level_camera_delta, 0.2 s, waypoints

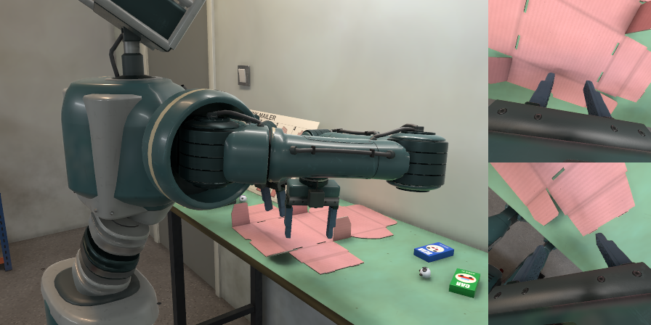R 143 408 940, -5 100 3, 100 5 7, 85. L 80 416 1117, 16 98 8, 59 -3 -81, 50. Base. Camera 504, 0 25 97, 100 1 0

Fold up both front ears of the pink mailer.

R504500494499438493500 L510522534504500500500 B501500500
